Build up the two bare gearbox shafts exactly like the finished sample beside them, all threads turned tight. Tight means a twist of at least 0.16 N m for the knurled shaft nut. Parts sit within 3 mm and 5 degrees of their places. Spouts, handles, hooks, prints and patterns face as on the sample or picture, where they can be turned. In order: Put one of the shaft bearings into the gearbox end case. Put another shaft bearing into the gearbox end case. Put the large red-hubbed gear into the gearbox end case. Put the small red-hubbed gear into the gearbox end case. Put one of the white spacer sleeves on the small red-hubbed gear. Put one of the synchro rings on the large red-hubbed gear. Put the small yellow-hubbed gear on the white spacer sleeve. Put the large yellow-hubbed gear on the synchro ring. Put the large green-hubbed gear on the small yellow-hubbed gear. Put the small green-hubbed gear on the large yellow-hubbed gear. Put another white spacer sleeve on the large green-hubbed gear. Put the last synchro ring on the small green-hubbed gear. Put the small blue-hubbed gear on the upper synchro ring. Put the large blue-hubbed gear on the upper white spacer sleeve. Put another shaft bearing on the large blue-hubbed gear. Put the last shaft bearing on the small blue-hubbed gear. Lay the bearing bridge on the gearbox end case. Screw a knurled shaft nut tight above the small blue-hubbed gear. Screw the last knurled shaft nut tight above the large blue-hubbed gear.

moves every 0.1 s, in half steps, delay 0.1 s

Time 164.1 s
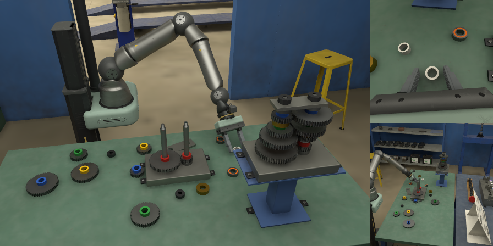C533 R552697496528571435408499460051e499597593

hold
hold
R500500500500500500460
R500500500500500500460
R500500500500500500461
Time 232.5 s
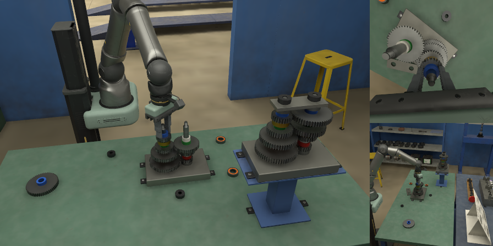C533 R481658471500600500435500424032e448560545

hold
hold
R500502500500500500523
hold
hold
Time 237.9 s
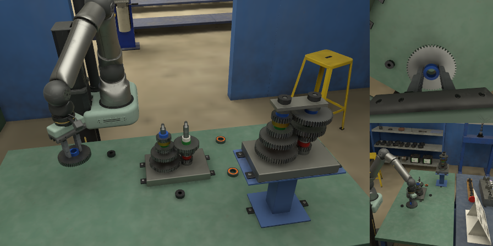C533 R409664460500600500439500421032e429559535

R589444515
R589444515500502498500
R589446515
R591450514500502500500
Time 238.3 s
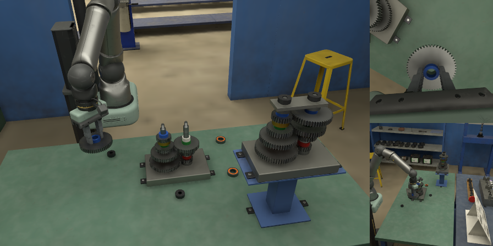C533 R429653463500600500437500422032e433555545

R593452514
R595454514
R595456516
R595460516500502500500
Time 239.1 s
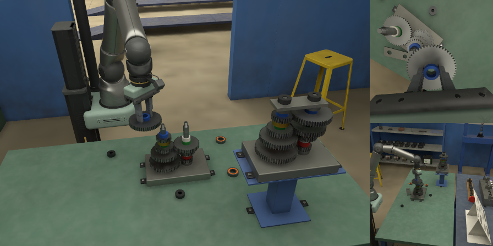C533 R475638470500600500436500423032e442555552

R599490515500502498500
R597498515
R585504515500500500500
R566508510
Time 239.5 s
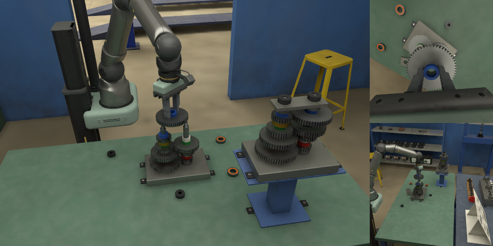C533 R494638473500600500435500424032e451559550

R543506505
R527502504
R513498504
R504496501
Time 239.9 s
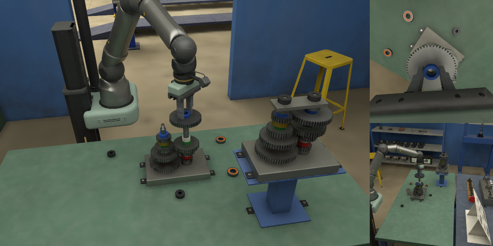C533 R501640474500600500435500424032e455561549

hold
hold
hold
R498510502
R498526502
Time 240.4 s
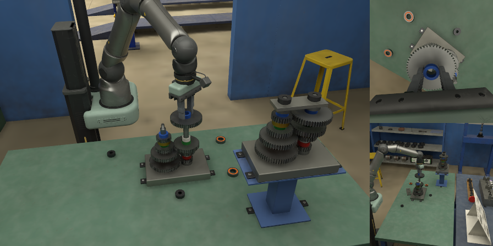C533 R501642474500600500435500424032e455561549

R498536502
R498540500
R498546500
R498548500e519514493
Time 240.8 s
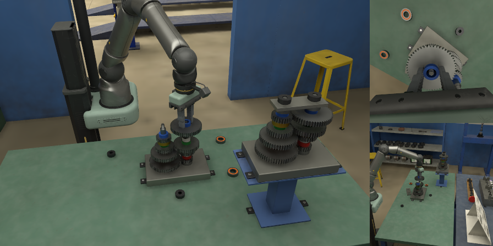C533 R501652474500600500435500424032e457563548

R498534500e517510495
R500518502
R498504500500500500500
hold
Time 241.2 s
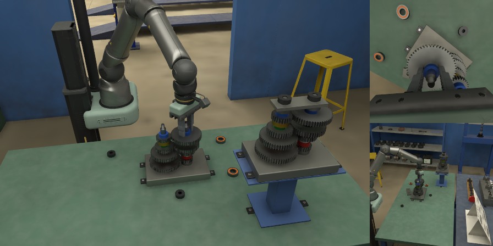C533 R500658474500600500435500424032e460564547

hold
R500500500500500500532
hold
hold
hold
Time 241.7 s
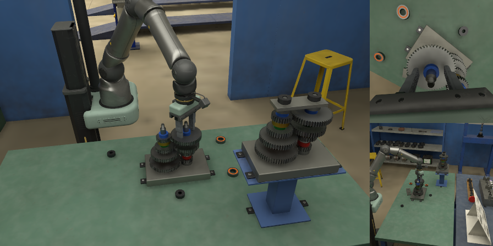C533 R500658474500600500435500424064e460564547

R500498502
R500484502
R502466502
R518452499
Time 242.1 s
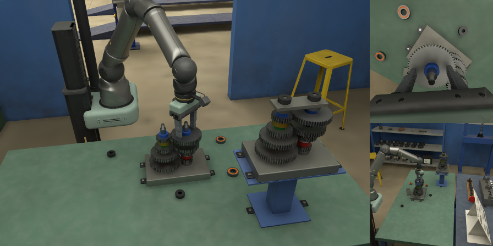C533 R501655474500600500435500424064e459563548

R540448496500498500500
R567468490500496500500
R586494483500496500500
R596518479500496500500
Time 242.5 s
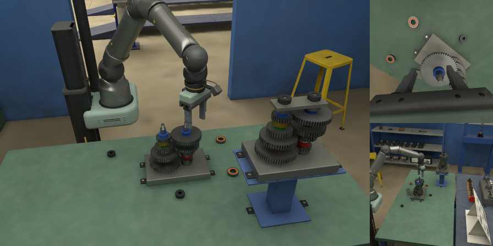C533 R514648472500600500437500422064e465568545

R592532480500496500500
R584548483500496500500
R575564485
R560578485500498498500
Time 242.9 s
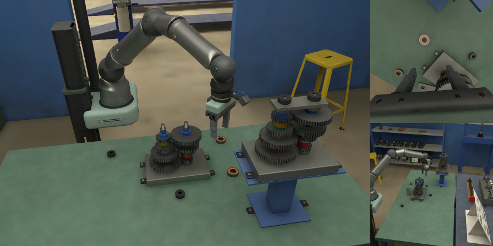C533 R535660468500600500439500421064e477583537

R549588486500498498500
R535594493
R525596494
R516596496498498500500
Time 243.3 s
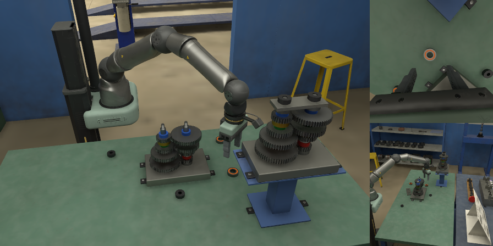C533 R542681466500600500440500420064e484597532

R510592497
R506578501
R502558500
R500536500
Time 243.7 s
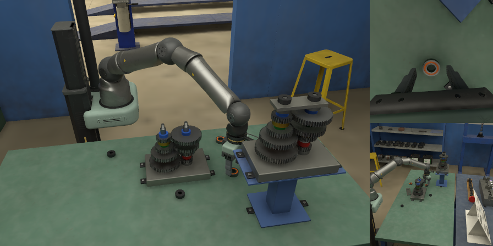C533 R543697465500600500441500420064e488605529

R500520500
R500510500
hold
hold
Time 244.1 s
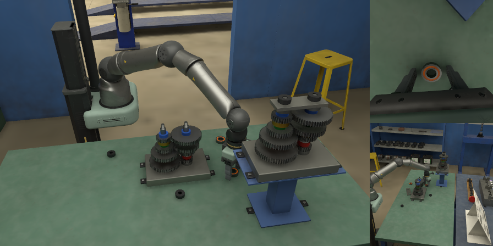C533 R543699465500600500441500420064e488606529

R500498500500500500460
R500500500500500500460
R500500500500500500460
R500500500500500500490
R498498500500500500490
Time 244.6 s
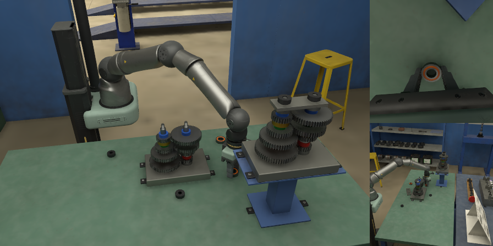C533 R543698465500600500441500420041e488606529

R493484505500500500490
R487466508
R480442513
R470426519
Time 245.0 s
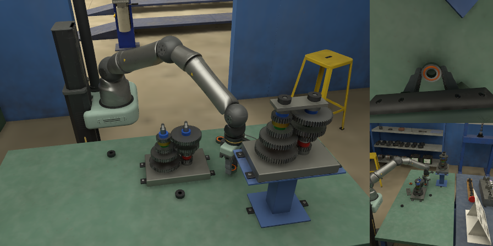C533 R540691467500600500441500420041e486599532

R465414524
R465412524
R463410522502502500500
R460410518
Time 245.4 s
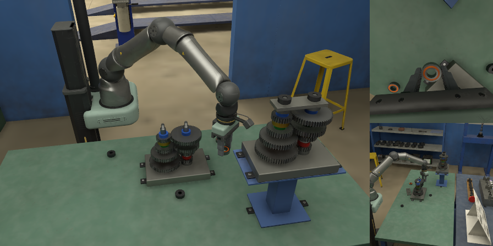C533 R533672472500600500440500420041e478583539

R456410517500502500500
R455412513500504502500
R449416508500504502500
R441424501500506500500
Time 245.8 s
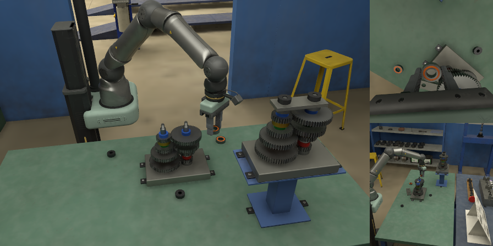C533 R520650475500600500438500422041e469571545

R429440497500506500500
R420460494502504502500
R430482494
R445496496
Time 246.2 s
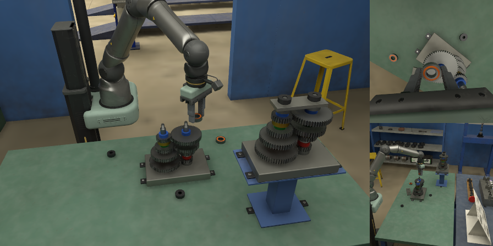C533 R506643474500600500436501423041e458563548

R463502498
R477502497
hold
hold
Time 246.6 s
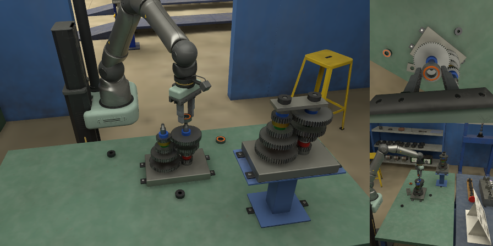C533 R500643474500600500436500423041e456561549

hold
R502512500498500500500
R502526500
R502532500
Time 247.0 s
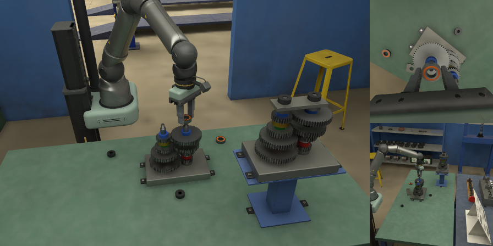C533 R501646474500600500436499423041e456562549

R502528500500500498500
R500524500
R500518500
R500510500
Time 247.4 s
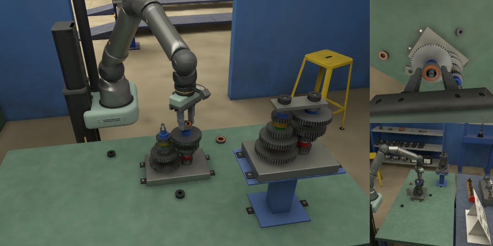C533 R501651474501600499436500424041e457563548

hold
hold
R500500500
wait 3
R500500500500500500513
hold
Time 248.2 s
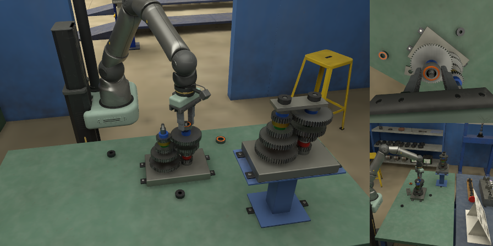C533 R501651474501600499436500423042e457563548

hold
hold
R500498500
R500490500
R500482500
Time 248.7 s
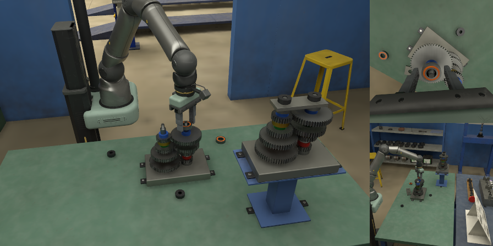C533 R501650474501600499436500423054e457562548

R498482500
R498488500
R500494500
hold
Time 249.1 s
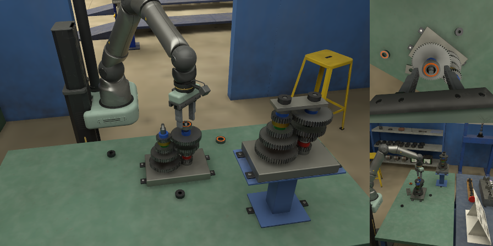C533 R501647474501600499436500423054e456562549

hold
R500500500502500502471
hold
R500502500500500500500
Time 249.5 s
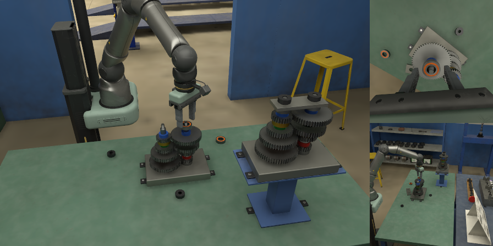C533 R501647474500600500436500423025e457562548

hold
hold
R500508500
R500518500
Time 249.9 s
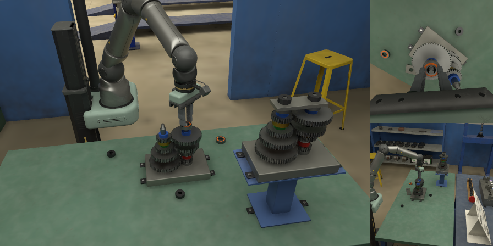C533 R501649474500600500436500423025e457562548

R500522500
R500526500
R500534500
R500540500
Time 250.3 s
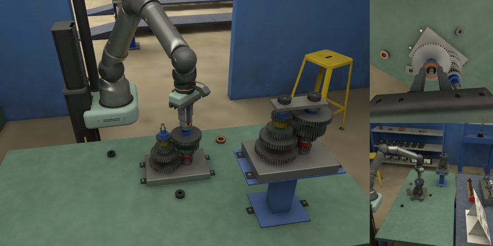C533 R501650474501600499436500423025e457562548

R500542500
R500540500
R500540500
R500538500
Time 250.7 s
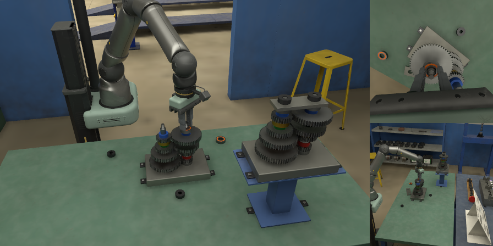C533 R501652474501600499436500423025e458563547

R500538500
hold
R500526500
R500512500
R500502500
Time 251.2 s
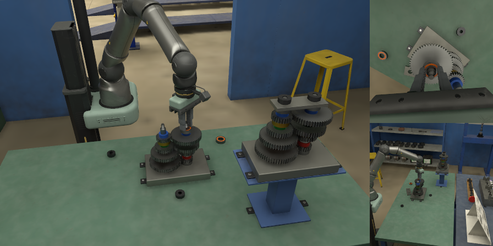C533 R501652474500600500436500423025e458563547

R500494500
R500492500
hold
hold
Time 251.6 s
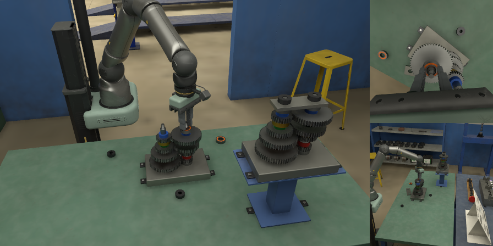C533 R501651474500600500436500423025e457563548

hold
R492490511500500500539
R486484528
R494488554
R509502573500498500500
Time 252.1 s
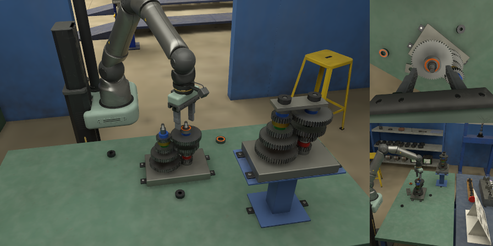C533 R499649478500600500436500424064e454559552

R527518581
R539534581500498500500
R548544576500496500500
R552546573500496500500
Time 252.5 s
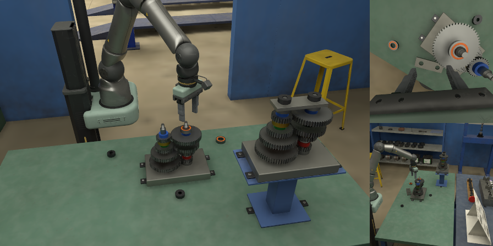C533 R506654496500600500437500422064e454557560

R555552566
R556556562500498500500
R555562556500496500500
R554568548
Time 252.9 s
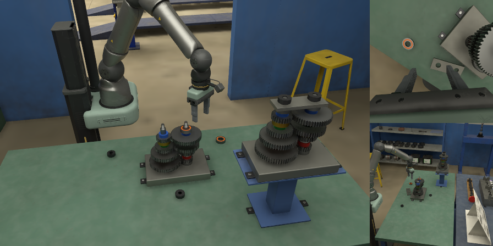C533 R518666510500600499439500421064e462561562

R556574536502498500500
R556578524
R550582509500498498500
R544580499
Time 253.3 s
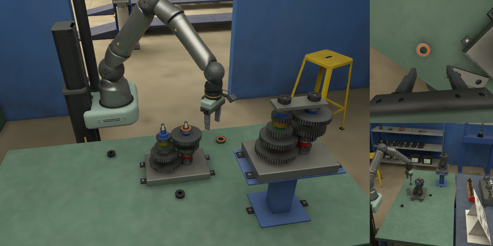C533 R530683517500600500440500420064e475570560

R533566491
R523552490500500500500
R511534494
R502520498
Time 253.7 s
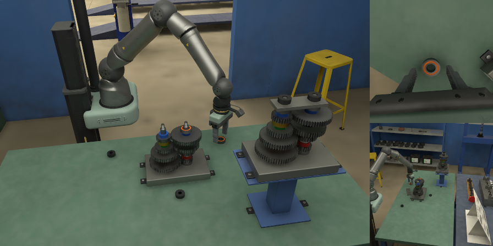C533 R537697516500600500440500420064e483578557

hold
R500502500
hold
hold
R500500500500500500460
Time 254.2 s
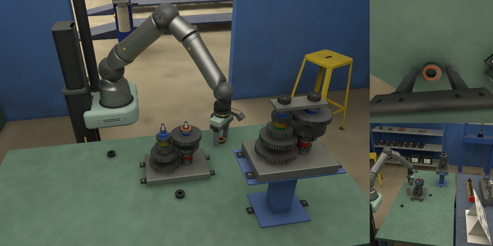C533 R537699516500600500440500420064e484579557

R500500500500500500460
R500500500500500500460
R500500500500500500490
R500496498500500500490
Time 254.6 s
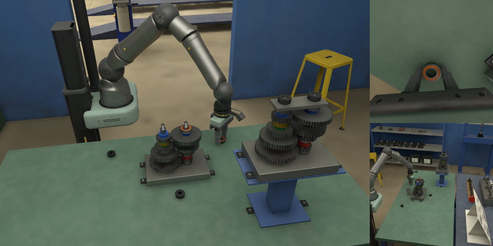C533 R537699516500600500440500420041e484579557

R497482496500500500490
R493464495
R484444490
R477426481500502500500
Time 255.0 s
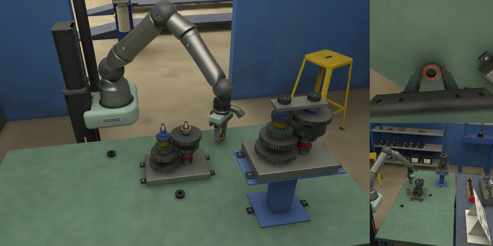C533 R534689514500600500440500420041e480575558

R467416473
R461416470500502500500
R458416466
R456418462500504502500
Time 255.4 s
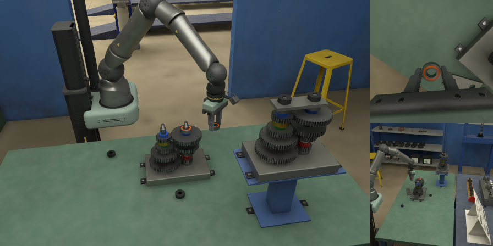C533 R527672508501600500439500421041e468566558

R453422461
R449424459500502500500
R445430456500504500500
R442438452
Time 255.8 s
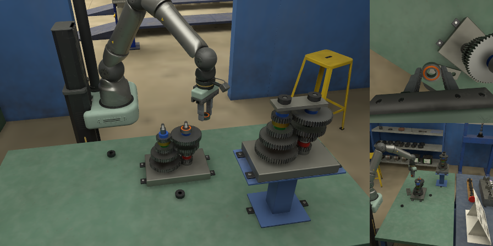C533 R514654497500600500437500423041e458559559

R438446449
R431454446500502500500
R428466440
R428474438500502500500
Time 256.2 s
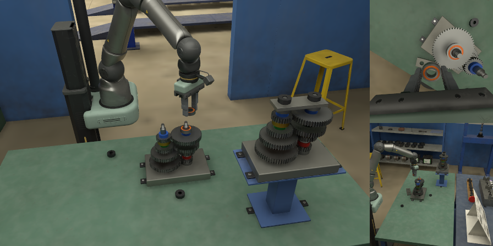C533 R500645487500600500436500423041e450557556

R426484441
R428492442
R442500452
R456502466
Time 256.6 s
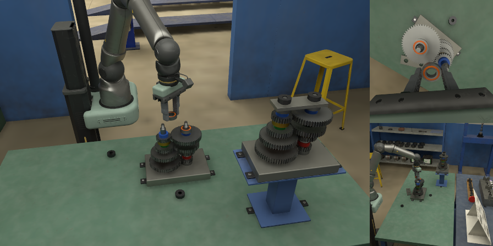C533 R485643474501600500435500424041e447557552

R472502478
R484502486
R493502493
hold
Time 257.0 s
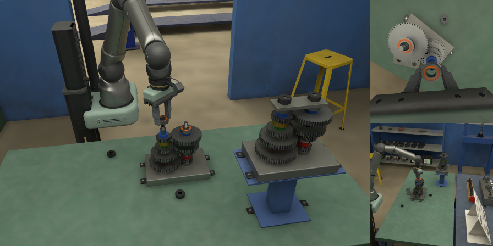C533 R481644471500600500436500424041e446557550

hold
R502512500
R502524500
R502530500
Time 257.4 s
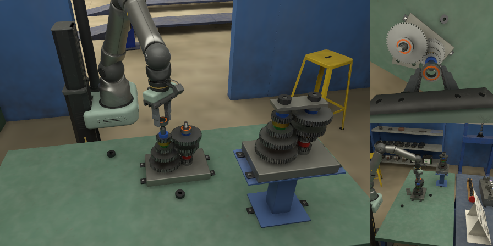C533 R481646471500600500435500424041e447558550

R500528502
R500524500
R500518500
R500510500
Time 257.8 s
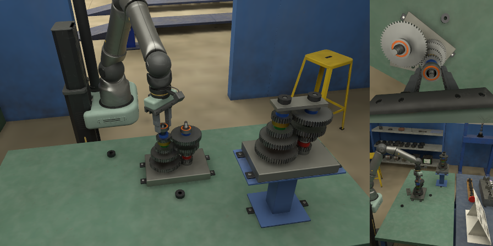C533 R481651471500600500435500424041e448558548

hold
hold
R500500500
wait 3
R500500500500500500513
hold
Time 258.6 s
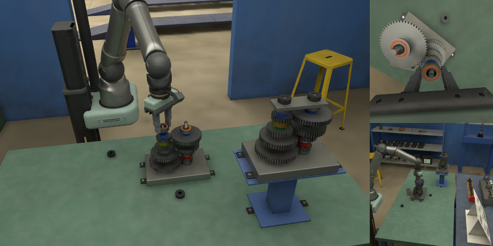C533 R481651471500600500435500424042e448558548

hold
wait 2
R500494500
R500484500
R500482500
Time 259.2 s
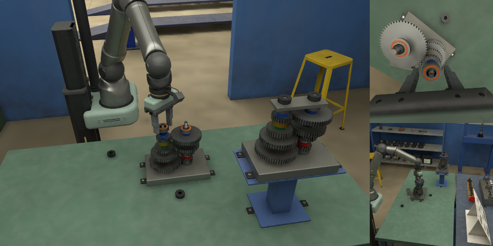C533 R481650471500600500435500424054e448558549

R500486500
R500492500
hold
hold
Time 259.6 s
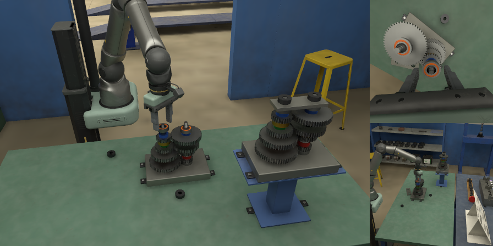C533 R481647471500600500435500424054e447558549

R500500500500500500471
hold
hold
hold
